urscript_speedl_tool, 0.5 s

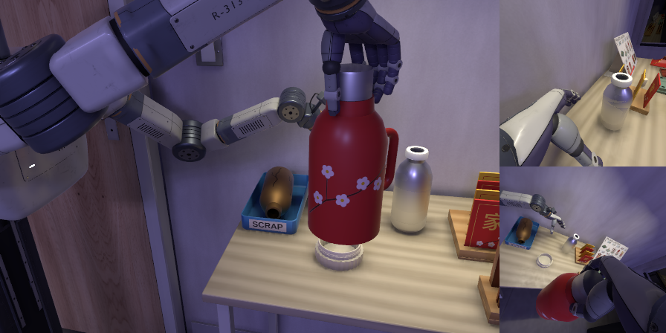R 126 174 571, 0 100 0, 65 0 76, 55, tips 15 12 124, 21 82 125, 4 83 125, -13 75 121, -28 78 110. L 260 477 1035, 39 82 -41, -81 10 -58, 96, tips 15 18 120, 21 -112 121, 4 -112 122, -12 -113 118, -28 -110 98. Base. Camera 1430, -2 43 90, 100 5 0

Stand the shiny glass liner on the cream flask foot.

speedl(in_tool([0.000, 0.000, 0.000, 0.00, 0.00, 0.00]), a=5) # right
rq_move(148) # right
set_thumb([0.000, 0.000, 0.000]) # right
set_index([0.000, 0.000, 0.000]) # right
set_middle([0.000, 0.000, 0.000]) # right
set_ring([0.000, 0.000, 0.000]) # right
set_little([0.000, 0.000, 0.000]) # right
speedl(in_tool([0.073, -0.068, 0.024, 0.16, 0.54, -0.37]), a=5) # left
rq_move(0) # left
set_thumb([0.000, 0.000, 0.000]) # left
set_index([0.000, 0.000, 0.000]) # left
set_middle([0.000, 0.000, 0.000]) # left
set_ring([0.000, 0.000, 0.000]) # left
set_little([0.000, 0.000, 0.000]) # left
set_base([0.000, 0.000, 0.000])
